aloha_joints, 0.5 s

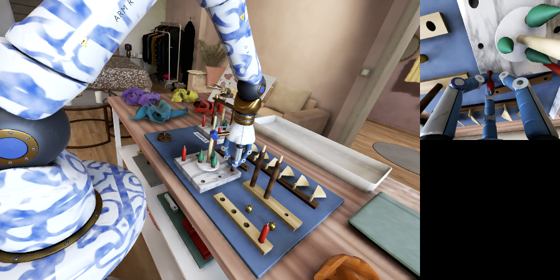R joints 1 32 5 106 -4 40 -44, 521 30 64, 4 1 -100, 63 77 3, 7, tips 0 -10 146, 10 6 146, -11 6 146. Torso joints 526. Base. Camera 129 -324 408, 54 70 -47, 82 -55 14
[0.015, 0.562, 0.095, 1.853, -0.067, 0.690, -0.770, 0.05, 0.000, -0.010, 0.146, 0.010, 0.006, 0.146, -0.011, 0.006, 0.146, 0.526, 0.000, 0.000, 0.000]

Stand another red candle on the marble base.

[0.016, 0.557, 0.096, 1.853, -0.067, 0.698, -0.770, 0.09, 0.000, -0.014, 0.146, 0.013, 0.008, 0.146, -0.014, 0.007, 0.146, 0.526, 0.000, 0.000, 0.000]
